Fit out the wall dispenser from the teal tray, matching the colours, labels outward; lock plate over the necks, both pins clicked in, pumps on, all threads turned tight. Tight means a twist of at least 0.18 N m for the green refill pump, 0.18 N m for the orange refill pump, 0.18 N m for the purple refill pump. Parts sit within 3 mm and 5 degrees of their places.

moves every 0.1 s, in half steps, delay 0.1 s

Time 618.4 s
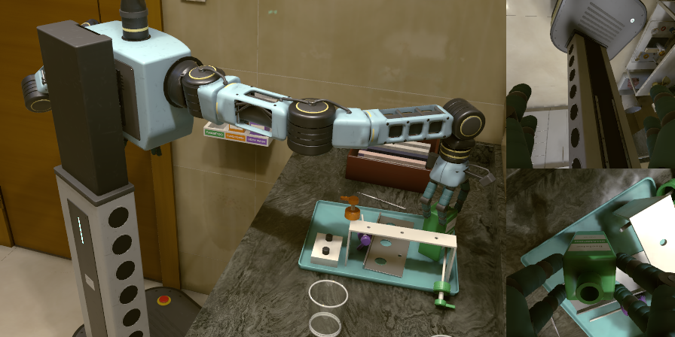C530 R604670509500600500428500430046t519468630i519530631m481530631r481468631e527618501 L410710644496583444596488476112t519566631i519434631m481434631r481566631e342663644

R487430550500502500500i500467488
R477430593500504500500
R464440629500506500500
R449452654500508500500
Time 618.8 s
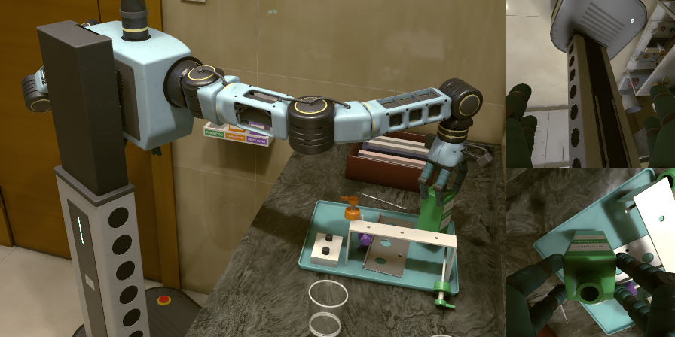C530 R602662520500600500427500431046t519468630i519530631m481530631r481468631e528617502 L410711644496583444596488476112t519566631i519434631m481434631r481566631e342663644

R436462663500508500500
R424466667501510501500
R415468664503510500500
R407466661503510500500
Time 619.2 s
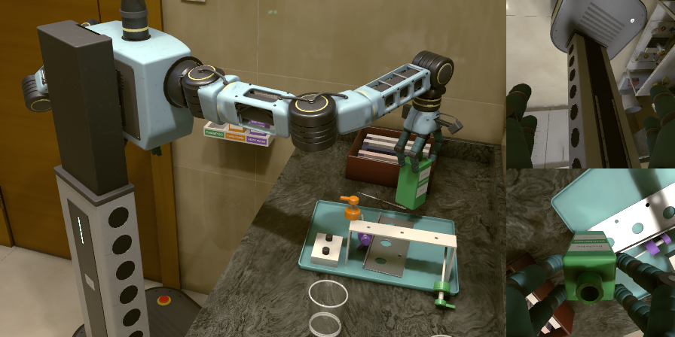C530 R592656545501600500424500435046t519468630i519530631m481530631r481468631e529616503 L410711644496583444596488476112t519566631i519434631m481434631r481566631e342663644

R400462656503510500500
R393456652501510501500e523480539
R386452645503512503500e525474545
R381450639503514503500
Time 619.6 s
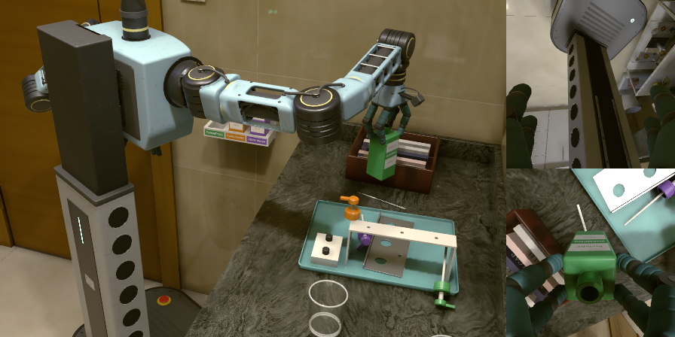C530 R575650571501600500420501440046t519468630i519530631m481530631r481468631e532614509 L410711644496583444596488476112t519566631i519434631m481434631r481566631e342663644

R375452633501516501500
R370456630501516501500
R364464627500518503500
R360472625500518503500
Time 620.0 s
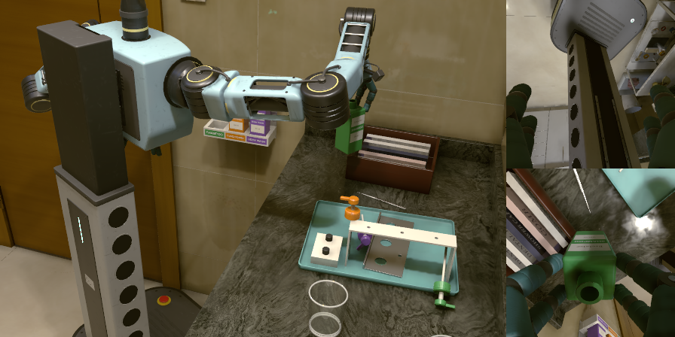C530 R555643591502600500415501447046t519468630i519530631m481530631r481468631e537609518 L410711644496583444596488476112t519566631i519434631m481434631r481566631e342663644

R357480622500520503500e524464596
R354488620500522503500e519462605
R352496617501522501500e513464614
R350504615501524501500e506464620
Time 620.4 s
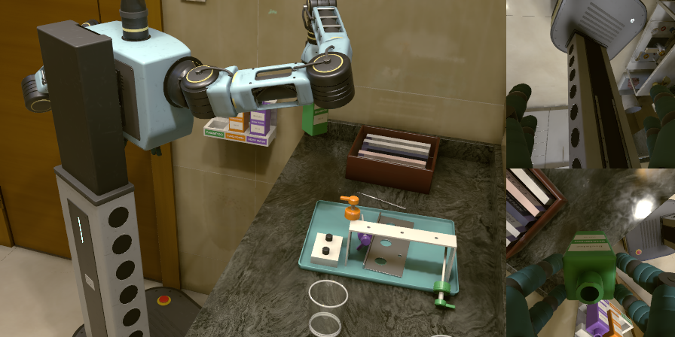C530 R534642610502600499410501457046t519468630i519530631m481530631r481468631e540604534 L410711644496583444596488476112t519566631i519434631m481434631r481566631e342663644

R349512611501526501500
R346520608503528503500
R345528604503528503500
R344534599503530503500
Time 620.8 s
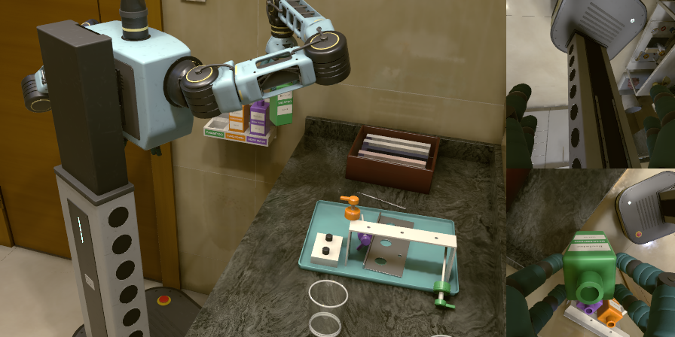C530 R514644625502600500405501469046t519468630i519530631m481530631r481468631e539599554 L410711644496583444596488476112t519566631i519434631m481434631r481566631e342663644

R343540595501530501500
R341544591501532501500
R340548589500534503500
R348554595501540504500
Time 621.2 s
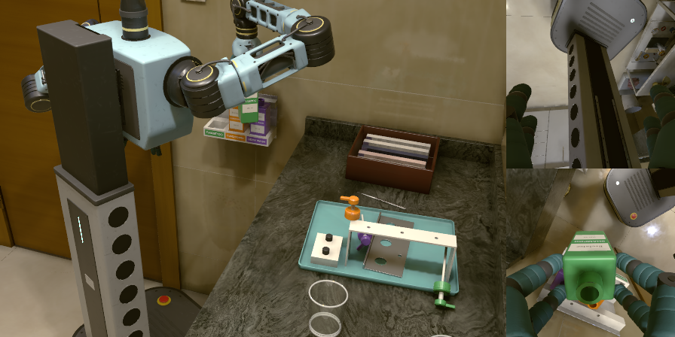C530 R490651639502600499401502485046t519468630i519530631m481530631r481468631e531598576 L410711644496583444596488476112t519566631i519434631m481434631r481566631e342663644

R362560604503550503500
R391566618503560503500
R429572629504568502500
R467568623504562502500
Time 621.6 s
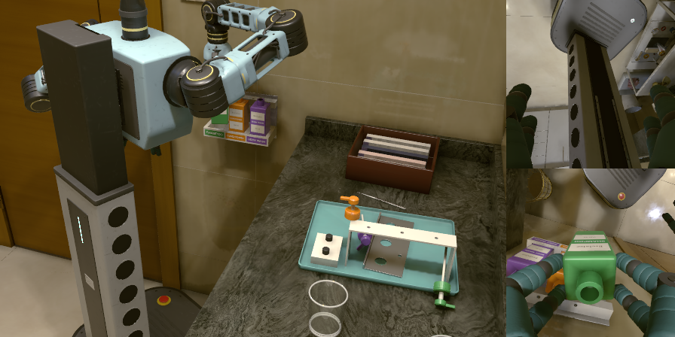C530 R471662659500600498402501518046t519468630i519530631m481530631r481468631e516601595 L410711644496583444596488476112t519566631i519434631m481434631r481566631e342663644

R495556606506546500500
R507538575
R508520541504512499500
hold
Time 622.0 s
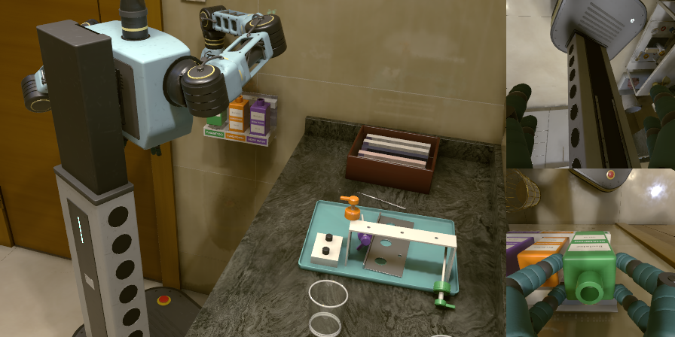C530 R472669671500600499406501533046t519468630i519530631m481530631r481468631e507606603 L410711644496583444596488476112t519566631i519434631m481434631r481566631e342663644

hold
hold
hold
hold
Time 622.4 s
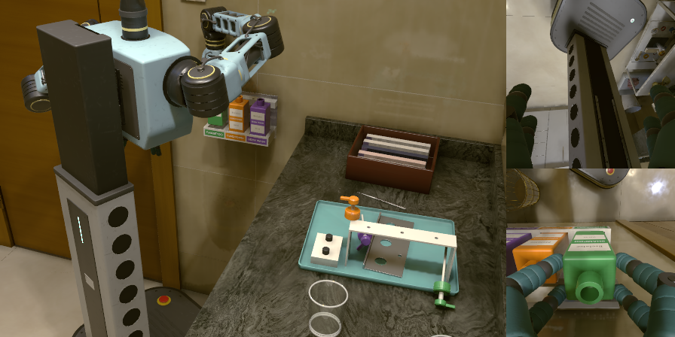C530 R472669672501600500406501533046t519468630i519530631m481530631r481468631e506607603 L410711644496583444596488476112t519566631i519434631m481434631r481566631e342663644

hold
hold
R502498496
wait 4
R500498497
R500500500
R500504503
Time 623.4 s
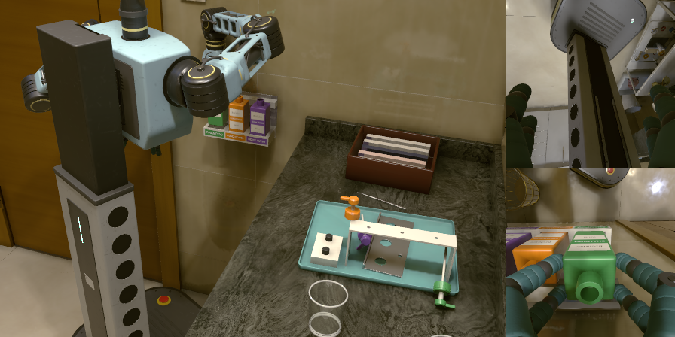C530 R472669672500600500406500533046t519468630i519530631m481530631r481468631e507607603 L410711644496583444596488476112t519566631i519434631m481434631r481566631e342663644

R500506503501500501500
R500508503
R499508501
R500510500
